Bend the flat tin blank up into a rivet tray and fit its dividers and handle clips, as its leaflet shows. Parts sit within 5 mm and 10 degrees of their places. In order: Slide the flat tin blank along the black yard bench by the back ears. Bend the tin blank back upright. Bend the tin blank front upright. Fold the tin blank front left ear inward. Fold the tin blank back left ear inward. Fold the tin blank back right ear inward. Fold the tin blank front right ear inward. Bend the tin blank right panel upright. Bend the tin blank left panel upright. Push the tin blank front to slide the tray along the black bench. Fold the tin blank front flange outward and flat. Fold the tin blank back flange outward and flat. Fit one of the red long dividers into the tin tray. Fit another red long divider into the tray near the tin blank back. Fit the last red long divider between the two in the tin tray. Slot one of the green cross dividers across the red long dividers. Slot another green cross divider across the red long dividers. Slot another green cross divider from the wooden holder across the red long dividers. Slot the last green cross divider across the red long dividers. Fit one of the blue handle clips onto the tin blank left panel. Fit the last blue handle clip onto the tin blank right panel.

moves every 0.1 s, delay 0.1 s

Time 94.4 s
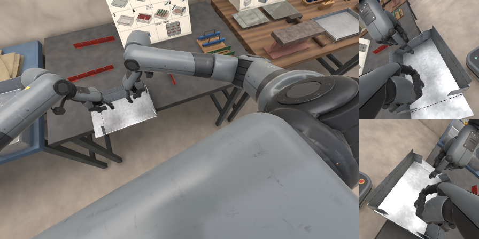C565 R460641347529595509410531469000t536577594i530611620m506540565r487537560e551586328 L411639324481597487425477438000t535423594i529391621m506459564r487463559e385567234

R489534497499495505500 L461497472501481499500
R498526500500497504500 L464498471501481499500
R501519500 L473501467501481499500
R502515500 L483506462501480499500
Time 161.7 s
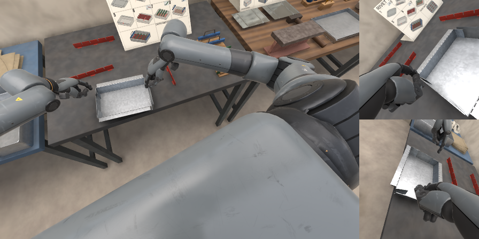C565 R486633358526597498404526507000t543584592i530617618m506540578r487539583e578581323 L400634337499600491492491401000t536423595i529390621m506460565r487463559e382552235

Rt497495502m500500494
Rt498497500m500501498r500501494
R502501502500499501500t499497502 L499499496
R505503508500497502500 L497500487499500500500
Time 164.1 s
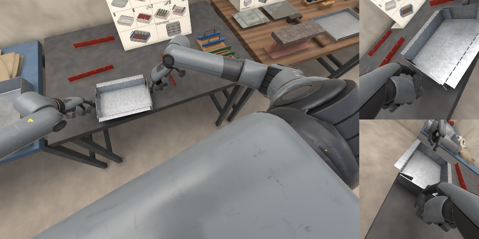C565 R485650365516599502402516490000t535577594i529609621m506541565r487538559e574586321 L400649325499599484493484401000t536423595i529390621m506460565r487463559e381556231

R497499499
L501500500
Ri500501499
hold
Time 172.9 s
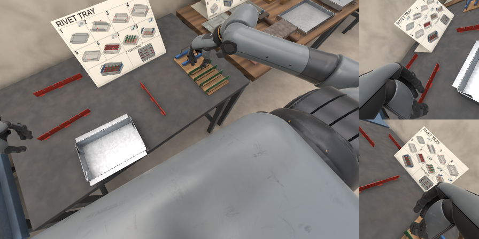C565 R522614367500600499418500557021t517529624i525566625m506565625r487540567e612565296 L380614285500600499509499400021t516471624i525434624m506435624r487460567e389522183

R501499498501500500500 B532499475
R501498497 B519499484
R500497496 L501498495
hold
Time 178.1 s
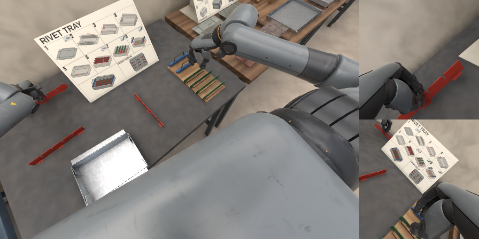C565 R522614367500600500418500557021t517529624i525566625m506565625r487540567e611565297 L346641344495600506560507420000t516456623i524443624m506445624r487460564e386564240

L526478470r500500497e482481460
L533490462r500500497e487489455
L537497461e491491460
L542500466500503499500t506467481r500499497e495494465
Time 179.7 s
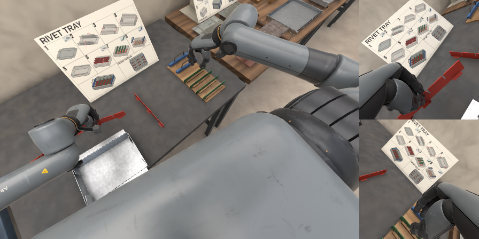C565 R522614367500600500418500557021t517529624i525566625m506565625r487540567e611565297 L426632309498600507523507403000t516456623i524444624m506445624r487458556e381562211

L525500493500505500500
L512500497
L504500499
hold
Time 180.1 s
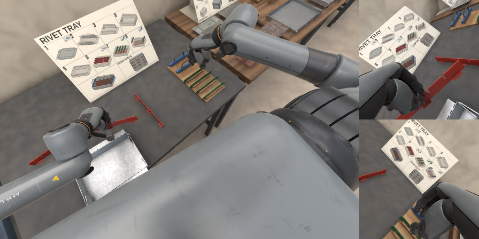C565 R522614367500600500418500557021t517529624i525566625m506565625r487540567e611565297 L433632307498600507518507402000t516456623i524444624m506445624r487458556e382564213

hold
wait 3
L499500501
hold
hold
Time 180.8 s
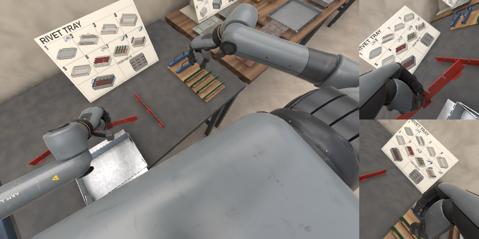C565 R522614367500600500418500557021t517529624i525566625m506565625r487540567e611565297 L433632308498600507518507402000t516456623i524444624m506445624r487458556e382564213

hold
B496500503
Lt506468482m500520488r500499500 B484500513
B468499525
L501497495 B455499531
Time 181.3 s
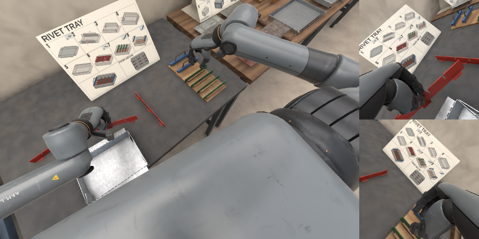C566 R522615367500600499418500557021t517529624i525566625m506565625r487540567e612565294 L433633307499600506518506402000t516456623i524444624m506445624r486457556e384564207

R501496493 B449499530
B450500530
B460500526
L499502504 B475501517
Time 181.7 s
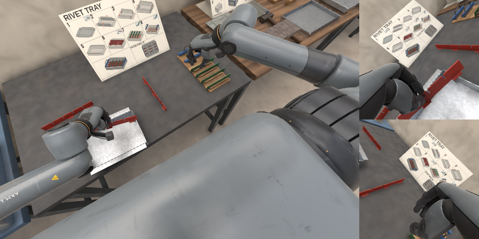C565 R521613368500600501418500557021t517529624i525566625m506565625r487540567e611565299 L433632308498600508518508402000t517456623i524444624m506445624r486457556e382564212

R499503505 L498503505
hold
hold
R500500501
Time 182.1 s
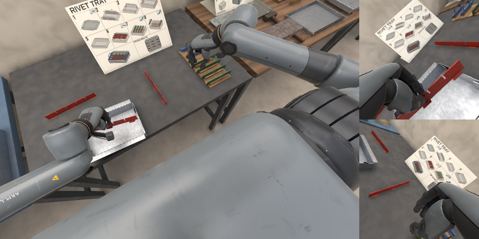C565 R522614367500600500418500557021t517529624i525566625m506565625r487540567e612565297 L433632308499600507518507402000t517456623i524444624m506445624r486457556e382564212

hold
hold
hold
hold
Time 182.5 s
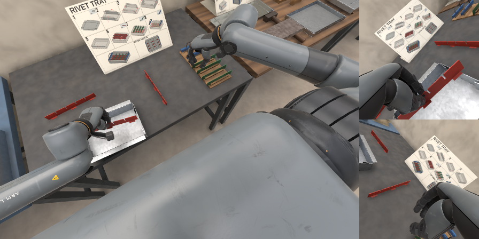C565 R522614368500600500418500557021t517529624i525566625m506565625r487540567e611565298 L433632308498600507518507402000t517456623i524444624m506445624r486457556e382564213

hold
hold
L501506498501502502500 B500500500
L501514497502503503500
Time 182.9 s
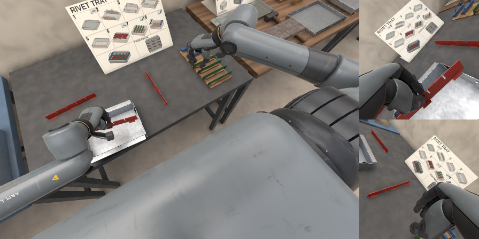C565 R522614367500600500418500557021t517529624i525566625m506565625r487540567e611565297 L433632308498600507518507402000t517456623i524444624m506445624r486457556e382565213

L501520497502503503500
L502522497502502503500
L503521496501499502500
L503519493500495501500
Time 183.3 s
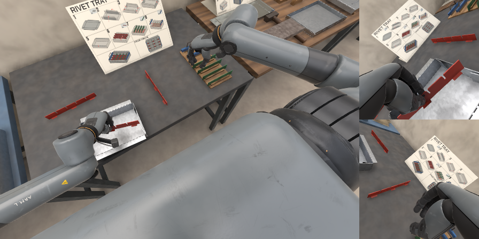C565 R522614367500600500418500557021t517529624i525566625m506565625r487540567e611565297 L434641306494599510514511402000t517456623i524444624m506445624r486457556e384571212

L505517490500491500500
L507515487501488500500
L507513488500489500500t505469483i498521490e509516499
L505512491500491500500e507512501
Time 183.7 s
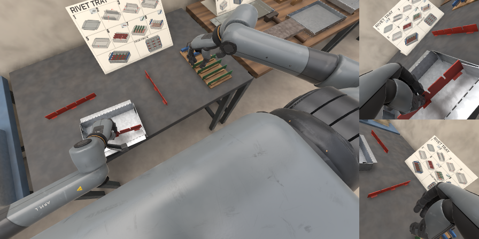C565 R522614367500600500418500557021t517529624i525566625m506565625r487540567e611565297 L436648302492599509528511405000t517456623i524444624m506445624r486457556e388578210

L503511495500495500500
L501508498
L500504499
hold
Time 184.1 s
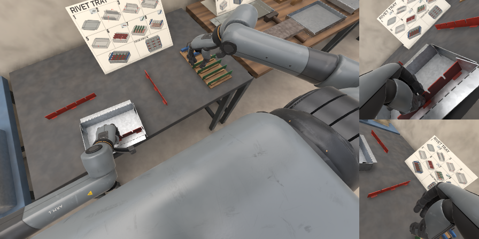C565 R522614367500600500418500557021t517529624i525566625m506565625r487540567e611565297 L437652300492599509534511406000t516456623i524444624m506445624r486457556e390581210

hold
hold
R495502500500497500500 L500500500t505473486i499518491m500517490
R489504500500493500500 L500499500t502488495i499508497m500508496
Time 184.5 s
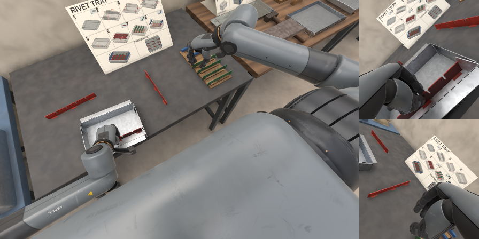C565 R522614367500600500418500557021t517529624i525566625m506565625r487540567e611565298 L437652300492599509534511406000t516456623i524444624m506445624r486457556e389581210

R482506500500487501500 Lt500501500i500499500m500499500
R476508500500483502500
R473510500500481502500 Lt500501500i500498500m500498500
R471510500501481501500 Lt500501500i500498500m500498500
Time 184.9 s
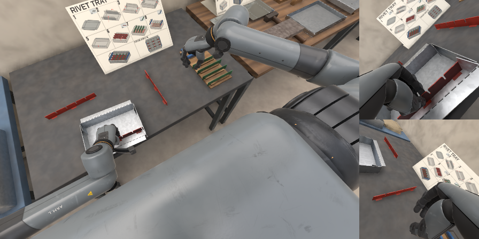C565 R513617367499600500408499539021t517529624i525566625m506565625r487540567e606567306 L437652300492599509533511406000t517459623i525442625m506443625r486457556e389580210

R471510500501481501500 Lt500504500i500496500m500496500
R472510500500481502500 L500498500t500508500i500495500m500496500r500501505
R473510500500481502500 L500491500i500497500
R473510499500481501500 L499481500i500501500r500501505
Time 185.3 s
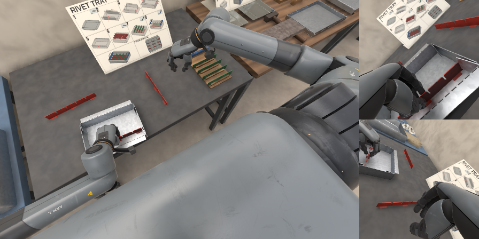C565 R501622367497600499401497511021t517529624i525566625m506565625r487540567e596573315 L437651300492599509533511406009t517464623i525437625m506439625r487458559e389580210

R472510499500481501500 L497468501500498500500r500501505
R472509500500481502500 L491460502499496499500r500501505e489481500
R473509500501481502500 L474467505499496499500r500501504e487473496
R474509500501482501500 L457480508499496499500e487468490
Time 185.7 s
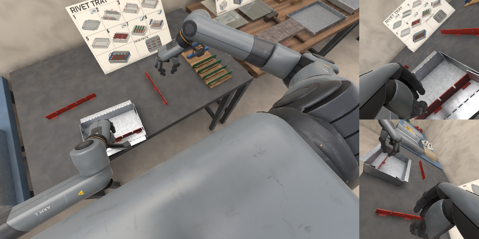C565 R489626367495600498402495482021t517529624i525566625m506565625r487540567e582578322 L434637301492599508537510408012t517467623i525439625m506439625r487459565e385572209

R476509500500485501500 L448488509499495499500e489468488
R477509500500487501500 L444491510499494499500
R476514500500487501500 L445493510499493498500
R476520500501486501500 L446493510499492498500
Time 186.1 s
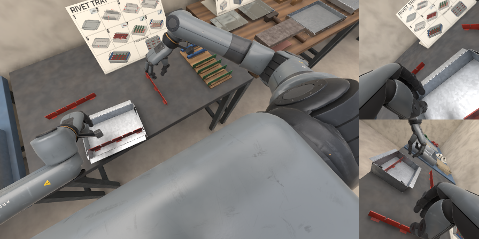C565 R478631367495600497409494460021t517529624i525566625m506565625r487540567e569581328 L411632305493600506544508411012t517467623i525439625m506439625r487460567e381560204

R483522500501488501500 L445492511499492499500
R492519500500492501500 L445493511499493499500
R499511500500496501500 L445493510499493499500e497485502
L446492509499493499500e497486505
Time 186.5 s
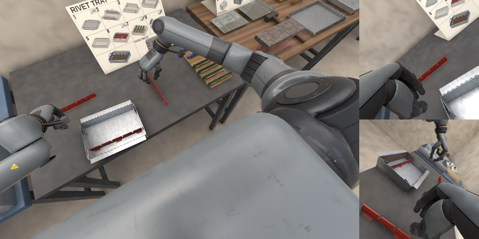C565 R472639367494600496416493446021t517529624i525566625m506565625r487540567e560583329 L388629309496600503554505416012t517467623i525439625m506439625r487460567e380553204

R501500500 L446492510500493499500
L446493510499493499500
L446493510499493499500
L446493511499493499500
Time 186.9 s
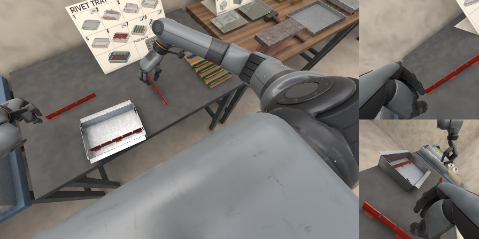C565 R472640367493600496416493446021t517529624i525566625m506565625r487540567e560583329 L363626313498600502563503422012t517467623i525439625m506439625r487460567e379550208

L446493510499493499500
L449492510499493499500
L460493508500494499500
L473496505500496500500e500499513
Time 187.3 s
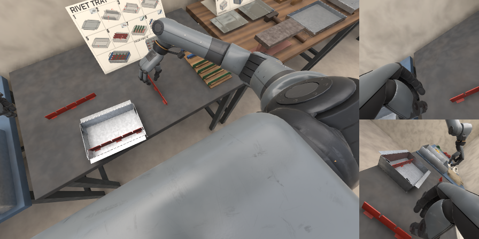C565 R472640367494600496416493446021t517529624i525566625m506565625r487540567e560583329 L341623318500600500571500429012t517467623i525439625m506439625r487460567e379551216

L487499502
L496499500
hold
hold
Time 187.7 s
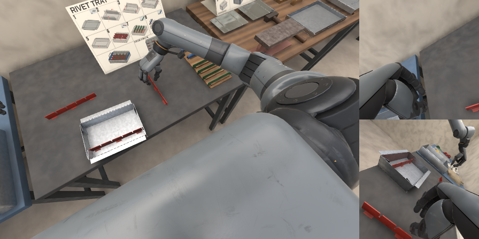C565 R472640367494600496416493446021t517529624i525566625m506565625r487540567e560583329 L336622318500600500572500431012t517467623i525439625m506439625r487460567e379550218

hold
hold
R502508502
R504517504500501499500
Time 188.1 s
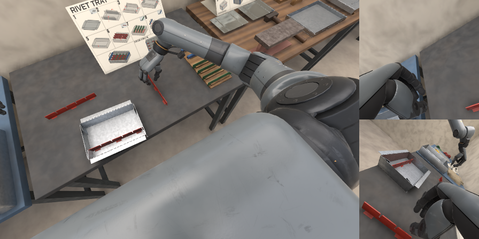C565 R473641368494600496416493446021t517529624i525566625m506565625r487540567e560583329 L336622318500600500572500431012t517467623i525439625m506439625r487460567e379551218

R505524504
R504525503500501500500t500503500i500497500m500497500
R503523501t500505500i500495500m500494500
R501517501t500505500i500495500
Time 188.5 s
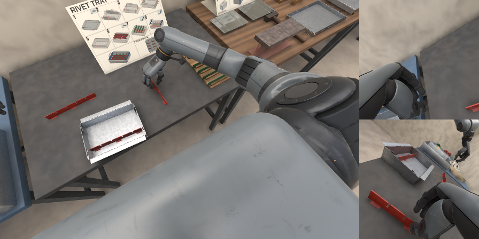C565 R474651369494600496415493447016t517531624i525563625m506562625r487540567e557586327 L336622318500600500572500431012t517467623i525439625m506439625r487460567e379550217

R500509500t500505500i499495500m500494500
Rt500504500i499495500m500494500
Rt500504500i499494500m500494500
Rt500505500i499494500m500494500
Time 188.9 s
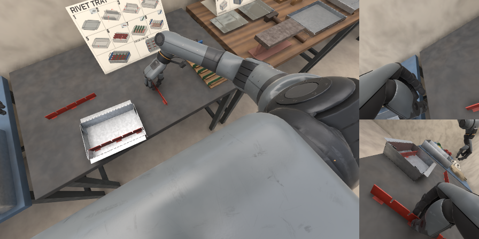C565 R474654369494600496415493447003t517536624i524557625m506555625r487540567e557586327 L336622318500600500572500431012t517467623i525439625m506439625r487460567e379550218

Rt500505500i499495500
Rt500501499i500498499m500498499
Rt502515494i499492496m500492495r500500498
R500501500t504529486i499486493m500486491r500500497
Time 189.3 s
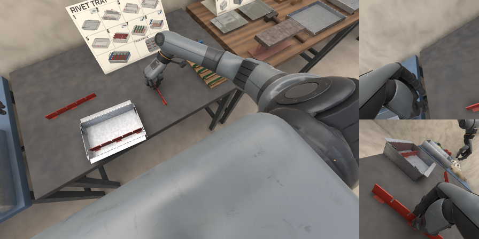C565 R474653369494600496415493447000t517538623i524553624m506552625r487540566e557586327 L336622318500600500572500431012t517467623i525439625m506439625r487460567e379550218

R500499500t506537480i498481491m500483489r500500497
R500491500r500500497
R500481500500501500500r500500497
R500470499500505500500i498481490m500483489r500500497 L500499500
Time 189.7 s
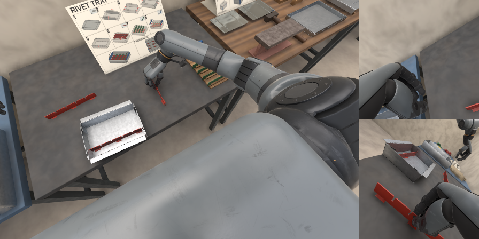C565 R474650369494600497415493448000t517540623i524553625m506551624r487540562e558585327 L336622318500600500572500431012t517467623i525439625m506439625r487460567e379550217

R499464496500509500500r500500497
R493468489500512500500
R486477482499513500500r500501497
R482489478499512500500
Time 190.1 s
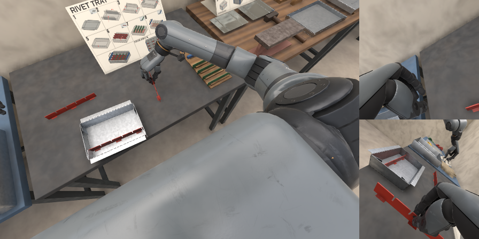C565 R470636364494600498407493464000t517540623i524553624m506551624r487541558e566584326 L336622319500600500572500431012t517467623i525439625m506439625r487460567e379550218

R480498477500511500500
R480502477500513500500m500483490r500501499
R482502478500516500500
R482502476500518501500
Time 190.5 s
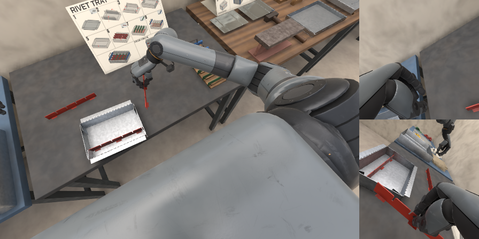C565 R463637355494600499402494482000t517540623i524553624m506551624r487542557e567588322 L336622318500600500572500431012t517467623i525439625m506439625r487460567e379550218

R481501476500518501500
R480501475500518500500
R480501475500519500500
R480501475500519500500
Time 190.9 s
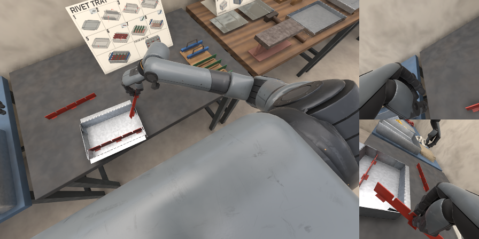C565 R454637345493600501401493509000t517540623i524553624m506551624r487542557e565596315 L336622318500600500572500431012t517467623i525439625m506439625r487460567e379550218

R481501476500519500500
R481502475500519500500
R481502475501519500500
R481502475501519500500
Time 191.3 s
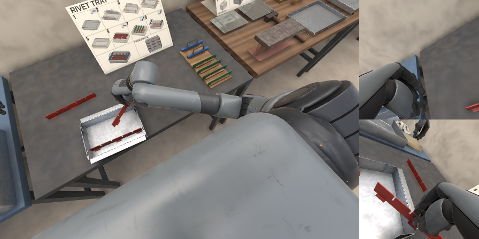C565 R445638334494600503407493536000t517540623i524553624m506551624r487542557e557605305 L336622318500600500572500431012t517467623i525439625m506439625r487460567e379550218

R481501475500519500500
R481501475500519500500
R482502475501518500500
R482502474501518500500e476504488
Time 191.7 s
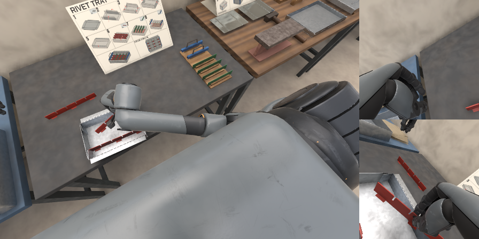C565 R437639323495600505421493561000t517540623i524553624m506551624r487542557e546611293 L336622318500600500572500431012t517467623i525439625m506439625r487460567e379550218

R483501475500517500500e477498501
R486500482500513500500e481497504
R491501488500509500500e487498502
R496501494
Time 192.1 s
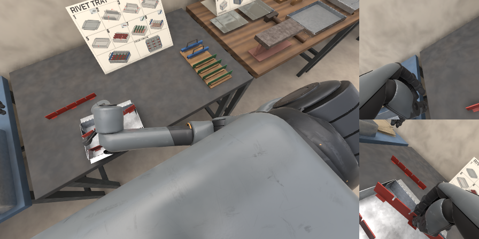C565 R431639314496600507435492575000t517540623i524553624m506551624r487542557e538610293 L336622318500600500572500431012t517467623i525439625m506439625r487460567e379550218

hold
R500499500500500500500
R500499500
hold
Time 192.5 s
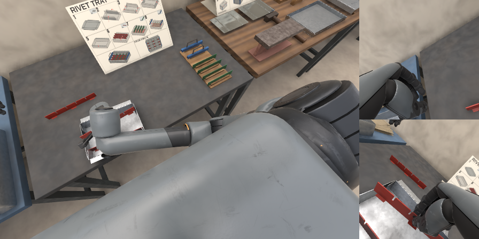C565 R431639314496600507436492576000t517540623i524553624m506551624r487542557e537610293 L336622319500600500572500431012t517467623i525439625m506439625r487460567e379550218

R501502498501498501500e505499505
R502505496502496502500e510498510
R502511497502497502500e509496512
R501515499e506497507
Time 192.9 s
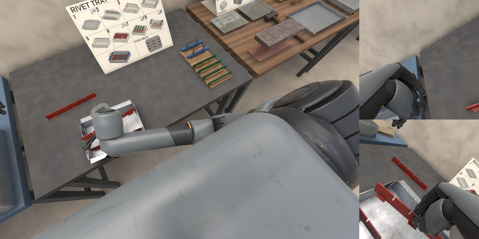C565 R431642313493599509433489573000t517540623i524553624m506551624r487542557e540609297 L336622318500600500572500431012t517467623i525439625m506439625r487460567e379550218

R498517504500503501500
R495516508500507500500
R494514511500510500500
R494514512500511500500
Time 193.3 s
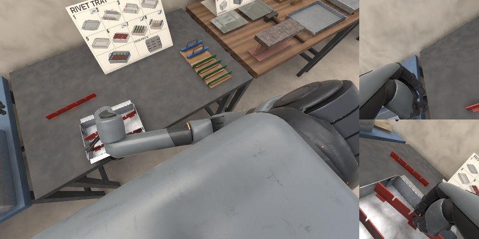C565 R430649316494599510440489579000t517540623i524553624m506551624r487542557e538610295 L336622319500600500572500431012t517467623i525439625m506439625r487460567e379551218

R495512511500510500500
R496510508500508500500
R498508504
R499507501
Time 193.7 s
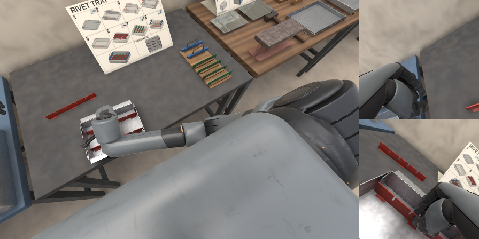C565 R428653319495599510449489585000t517540623i524553624m506551624r487542557e533610293 L336622318500600500572500431012t517467623i525439625m506439625r487460567e379551218

hold
hold
R500503501
hold
Rt504527487i499485494m500487493r500501500
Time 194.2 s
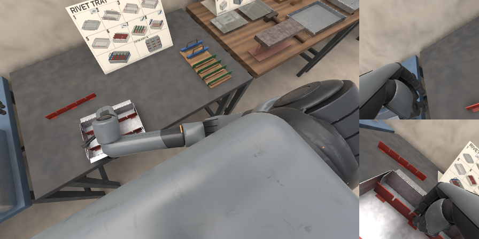C565 R428654320495599511449488585000t517540623i524553625m506552624r486543557e533610293 L336622319500600500572500431012t517467623i525439625m506439625r487460567e379551218

R501502501t501510497i500495498m500495498r500501500
R501501501t500499500i500501500m500501500r500499500
Rt500499500r500499500
R500501500t500499500i500502500m500502500
Rt500499500i500502500m500502500
Rt500495500i501506500m500507500r500500502
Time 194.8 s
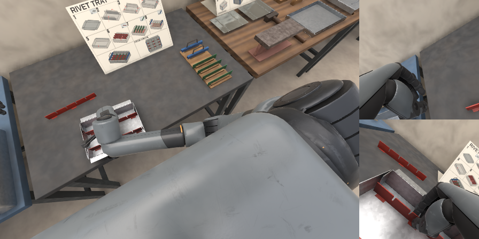C565 R428654320495599510449489585001t517537623i524555625m506554625r487542557e533610293 L336622319500600500572500431012t517467623i525439625m506439625r487460567e379551218

R501500499t500493500m500507500r500499505
R502498498t500496500r500499505 L501500501t500504501i500497500m500497500
R501491498i500502500r500499506 L507502504500501500500t500505501i500496500m500496500
R501481500r500499505 L516504508500502500500t500504500
